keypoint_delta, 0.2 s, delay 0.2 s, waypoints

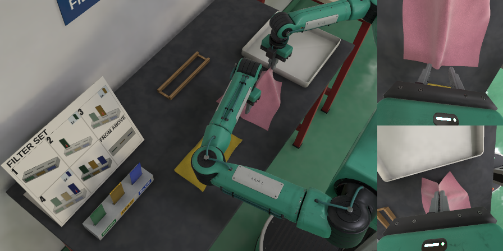R 328 1164 1066, 1 100 0, 75 -1 -66, 3. L 200 1214 899, 0 100 0, 77 0 -64, 45. Base. Camera 1267, 0 83 56, 100 0 0

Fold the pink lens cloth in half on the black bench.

R501501500496499503502500497 L506539501501499500500499499 B500500500
